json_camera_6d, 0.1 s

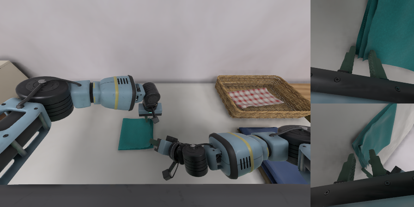R 0 180 509, -60 3 80, -74 -40 -54, 30. L -28 91 612, -3 64 77, -100 3 -7, 28. Base. Head 0 50. Camera 543, 0 -64 -77
{"right": {"position": [0.000, 0.180, 0.509], "rotation": [-0.303, 0.918, -0.255, -0.743, -0.395, -0.540], "gripper": 0.030}, "left": {"position": [-0.028, 0.091, 0.612], "rotation": [0.067, 0.770, -0.634, -0.997, 0.031, -0.069], "gripper": 0.028}, "base": [0.000, 0.000, 0.000], "head": [-0.002, 0.872]}

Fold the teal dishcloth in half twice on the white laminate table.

{"right": {"position": [0.000, 0.179, 0.509], "rotation": [-0.303, 0.918, -0.255, -0.743, -0.395, -0.540], "gripper": 0.030}, "left": {"position": [-0.033, 0.092, 0.613], "rotation": [0.067, 0.770, -0.634, -0.997, 0.026, -0.073], "gripper": 0.021}, "base": [0.000, 0.000, 0.000], "head": [-0.002, 0.872]}
